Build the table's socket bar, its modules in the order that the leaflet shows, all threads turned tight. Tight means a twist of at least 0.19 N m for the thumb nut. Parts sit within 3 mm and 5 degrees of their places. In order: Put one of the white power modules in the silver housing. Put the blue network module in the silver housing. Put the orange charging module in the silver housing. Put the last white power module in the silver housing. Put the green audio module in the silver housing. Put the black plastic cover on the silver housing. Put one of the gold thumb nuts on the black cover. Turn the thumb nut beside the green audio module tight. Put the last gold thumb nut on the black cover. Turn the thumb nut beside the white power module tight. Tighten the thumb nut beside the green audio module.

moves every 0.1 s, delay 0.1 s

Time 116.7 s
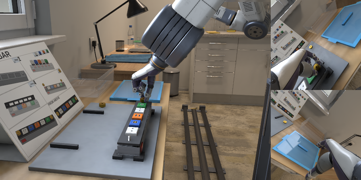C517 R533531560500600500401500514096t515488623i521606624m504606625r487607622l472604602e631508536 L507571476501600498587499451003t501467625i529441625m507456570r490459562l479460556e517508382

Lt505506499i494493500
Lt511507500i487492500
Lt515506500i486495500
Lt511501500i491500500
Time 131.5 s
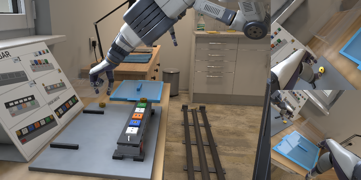C517 R533531560500600500401500514096t515488623i521606624m504606625r487607622l472604602e631508536 L467570494500600500591500459021t515478624i515428625m506457574r490460566l479461560e507500405

L500524497
L500524498
L501522499
L501518499
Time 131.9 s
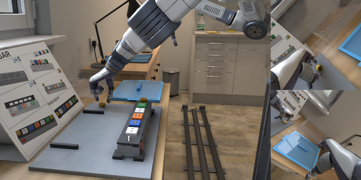C517 R533531560500600500401500514096t515488623i521606624m504606625r487607622l472604602e631508536 L467580493500600500591500459021t515478624i515428625m506457574r490460566l479461560e511503407

L500510500
hold
hold
hold
Lt500489500i500510500
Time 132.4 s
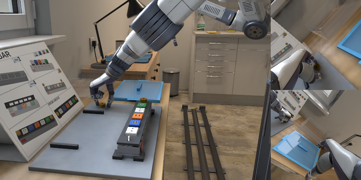C517 R533531560500600500401500514096t515488623i521606624m504606625r487607622l472604602e631508536 L467583493500600500591500459021t515478624i515428625m506457574r490460566l479461560e512503408

Lt500497500i500504499
Lt500498501i500504500
Lt499500500i500503500
Lt500494499i501507499m500500498r500500499l500500499
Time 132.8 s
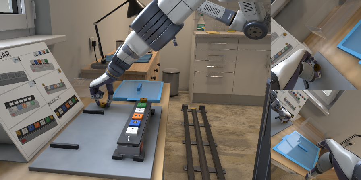C517 R533531560500600500401500514096t515488623i521606624m504606625r487607622l472604602e631508536 L467582493500600500591500459014t515474625i515434626m506457574r490460566l479461560e512503408

Lt500492498i501509498m500500497r500500497l500500497
L500495500t501494498i501507498m500500497
L500487500t501494499m500500497r500500497l501500497
L500476500m500500497r500500497e490491492
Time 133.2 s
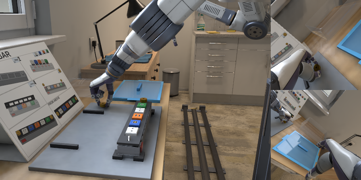C517 R533531560500600500401500514096t515488623i521606624m504606625r487607622l472604602e631508536 L467581493500600501591500459011t515473624i516436625m506456571r490460563l479461557e511503407

L500465500m500500497l501499498e486488489
L502458492m500500497r500499497l500499498e484487480
L506458480t500493498i500507498m500500497e486489467
L511467464499501500500t501491498i501508498r500499498l500499498
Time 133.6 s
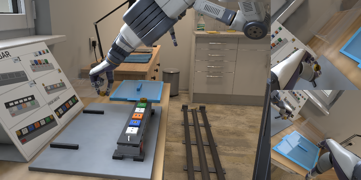C517 R533531560500600500401500514096t515488623i521606624m504606625r487607622l472604602e631508536 L468568492500600501591501459012t515473624i516436625m506456567r490459560l479460554e507500403

L515481451t501490498i501509498m500499497r500499498
L517494443500502499500t501489497i502510497r500499498l500499498
L518500441500502499500t501488497i502512497m500499498r500499498e508496440
L518501442t501488497i502513496e511492441
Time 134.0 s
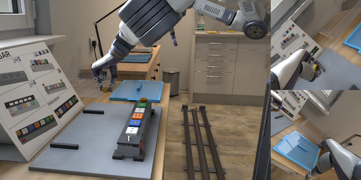C517 R533531560500600500401500514096t515488623i521606624m504606625r487607622l472604602e631508536 L474561471500600500590501457011t515472624i516436625m506455564r490458557l479459552e507497378

L518501442500502500500m500500499r499499499l500499499e514490443
L518501442t501488497r499499499e517488444
L518500441499502499500
L518500442
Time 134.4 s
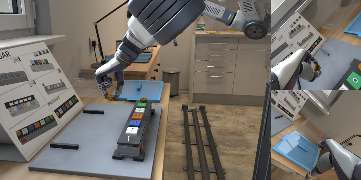C517 R533531560500600500401500514096t515488623i521606624m504606625r487607622l472604602e631508536 L481562448499600500589501455011t515472624i516437625m506455563r490457556l478458551e513493356

L518500442500502499500
L518501441
L518500441500502500500e529472452
L518500444e528470458
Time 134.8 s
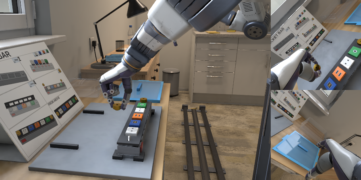C517 R533531560500600500401500514096t515488623i521606624m504606625r487607622l472604602e631508536 L487562426500600500588500453011t515472624i516437625m506455563r490457556l478458551e524485337

L516500447
L514500453500501500500
L512501460
L510501469
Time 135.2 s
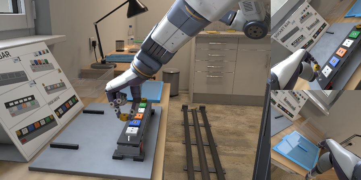C517 R533531560500600500401500514096t515488623i521606624m504606625r487607622l472604602e631508536 L493562408499600500588501452011t515472624i516437625m506455563r490457556l478458551e534475325

L507502478500501499500
L504502486
L502502493
hold
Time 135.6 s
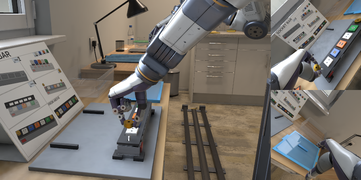C517 R533531560500600500401500514096t515488623i521606624m504606625r487607622l472604602e631508536 L495562401500600500587500451011t515472624i516437625m506455563r490457556l478458551e538471321

L500500500
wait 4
L500501501
L500503501499500501500
L500505502
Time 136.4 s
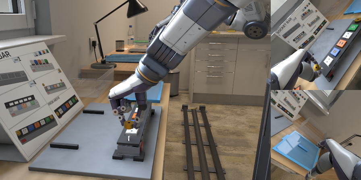C517 R533531560500600500401500514096t515488623i521606624m504606625r487607622l472604602e631508536 L495563402500600500587500451011t515472624i516437625m506455563r490457556l478458551e538471321

L500506502
L501506502
L501506502499500500500
L501506503
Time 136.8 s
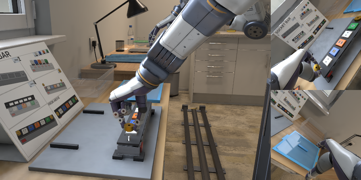C517 R533531560500600500401500514096t515488623i521606624m504606625r487607622l472604602e631508536 L495565402500600499587500451011t515472624i516437625m506455563r490457556l478458551e537473322

L500506502499500501500
L500506501
L500506500
L500507500
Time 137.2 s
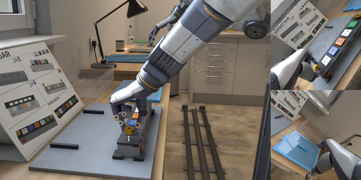C517 R533531560500600500401500514096t515488623i521606624m504606625r487607622l472604602e631508536 L495568403499600498587500451011t515472624i516437625m506455563r490457556l478458551e537475323

L500507500
L500507500
L500506500
hold
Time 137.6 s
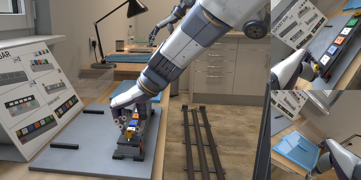C517 R533531560500600500401500514096t515488623i521606624m504606625r487607622l472604602e631508536 L495570403499600498587500451011t515472624i516437625m506455563r490457556l478458551e537477324

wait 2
Lm500500501r500500501
Lt500500499i500500499m500500502l500500501
Lt500505500i500495500m500500503r500501502l500501502
Lr500501502
Lt501503500i499497500m500500502r500501502l501501502
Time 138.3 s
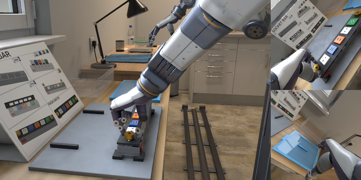C517 R533531560500600500401500514096t515488623i521606624m504606625r487607622l472604602e631508536 L495571403499600498587500451014t515474624i516435625m506455565r490457557l478458552e537477324

Lm500500502r500500502
Lt502500500l501500502
Lt501497500i500504500m500500502r500500501
Lt501490499i501510499r500500501
Lt500484497i502516497r500500501
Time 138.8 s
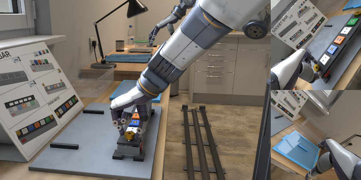C517 R533531560500600500401500514096t515488623i521606624m504606625r487607622l472604602e631508536 L495570403499600498587500451017t517476624i515432625m506456568r490458560l479459555e537477324

Lt497485497i503516496
Lm500500501r500500501
Lt496486496i503515495l500500501
Lt496485496i503515495
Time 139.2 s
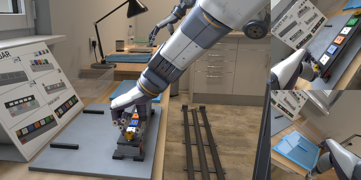C517 R533531560500600500401500514096t515488623i521606624m504606625r487607622l472604602e631508536 L495570403499600498587500451010t516471624i516437625m506456569r490458561l479459555e537477324

Lt496484496i503515495
Lt497483496i504516495
Lt498482496i503516495
Lt499481497i501516495
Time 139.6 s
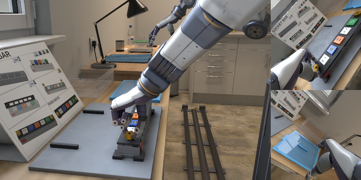C517 R533531560500600500401500514096t515488623i521606624m504606625r487607622l472604602e631508536 L496570403499600498587500451007t509471624i523440625m506456569r490458562l478459556e537477324

Lt501481497
Lt495496500i504501501
Lt495498499i505498500
Lt494500499i506497500
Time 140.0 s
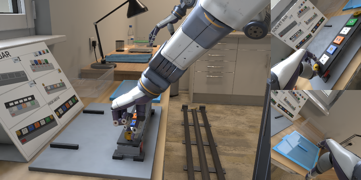C517 R533531560500600500401500514096t515488623i521606624m504606625r487607622l472604602e631508536 L496570403499600498587500451004t504468625i527443625m506456569r490458562l478459556e537477324

Lt497501499i502495500
Lt504505500i496493500
L500500501t512508500i489491500
Lt516507500i485493500
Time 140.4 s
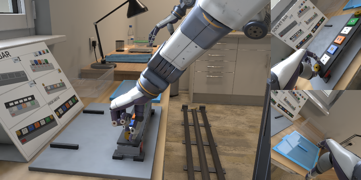C517 R533531560500600500401500514096t515488623i521606624m504606625r487607622l472604602e631508536 L495571403499600498587500451008t500470624i530439625m506456569r490458562l478459556e537477324

Lt513502500i489498500m500500501
Lt507494499i495506499
Lt502486497i500514497
Lt501483496i502517496
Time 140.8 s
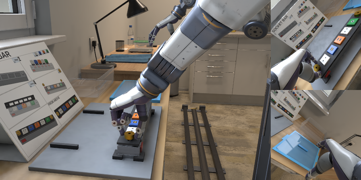C517 R533531560500600500401500514096t515488623i521606624m504606625r487607622l472604602e631508536 L495571403499600498587500451014t516474624i515434625m507456570r490458562l478459556e537477324

Lt497485496
Li503515496
Lt497485496i504515495
Lt496484496i504515495
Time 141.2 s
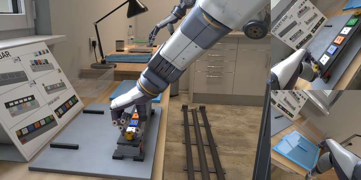C517 R533531560500600500401500514096t515488623i521606624m504606625r487607622l472604602e631508536 L495571403499600498587500451010t515472624i516437625m507456570r490458562l478459556e537477324

Lt496483496i504515495
Lt497482496i503515495
Lt498481497i502515496
Lt500481497i500515496
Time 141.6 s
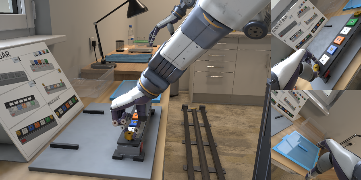C517 R533531560500600500401500514096t515488623i521606624m504606625r487607622l472604602e631508536 L496571403499600498587500451008t509471624i523440625m507456570r490458562l478459556e537477324

Lt502481497
Lt495497499i504499500
Lt494499499i506496500
Lt495500499i505495500
